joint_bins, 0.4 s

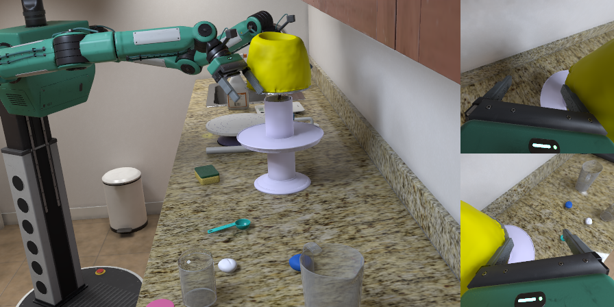R joints 99 0 -101 40 -111 63 53, 917 -35 337, 68 -11 -72, -11 -99 5, 106. L joints 77 17 -37 48 -146 72 10, 938 286 334, 68 -1 -73, -5 -100 -4, 106. Torso joints 778. Base. Camera 1639 -1302 687, -50 80 -34, 86 51 -8

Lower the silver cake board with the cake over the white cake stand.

123 130 125 133 123 124 135 255 120 130 126 132 127 122 130 255 128 128 128 128
